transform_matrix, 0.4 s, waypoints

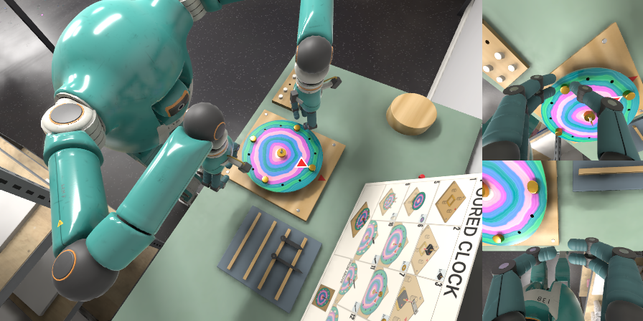R 390 -136 947, 1 2 -100, -3 -100 -2, 15, tips 0 -17 130, 12 15 130, -12 16 130. L 500 101 925, 1 1 -100, 70 -72 0, 21, tips 0 20 145, 12 -18 147, -12 -18 147. Base. Camera 605 -329 1594, -27 33 -90, 88 46 -10
right matrix: 0.999 -0.034 0.007 0.390 -0.034 -0.999 0.021 -0.136 0.006 -0.021 -1.000 0.947; gripper: 0.015; thumb: 0.000 -0.017 0.130; index: 0.012 0.015 0.130; middle: -0.012 0.016 0.130
left matrix: 0.717 0.697 0.011 0.500 0.697 -0.717 0.009 0.101 0.014 0.001 -1.000 0.925; gripper: 0.021; thumb: 0.000 0.020 0.145; index: 0.012 -0.018 0.147; middle: -0.012 -0.018 0.147
base: 0.000 0.000 0.000

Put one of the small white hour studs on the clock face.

right matrix: 1.000 -0.002 0.005 0.387 -0.002 -1.000 0.019 -0.222 0.005 -0.019 -1.000 0.970; middle: -0.012 0.016 0.131
left matrix: 0.172 0.985 -0.005 0.446 0.985 -0.172 0.009 0.166 0.008 -0.006 -1.000 0.904; thumb: 0.000 0.020 0.146; index: 0.012 -0.017 0.146
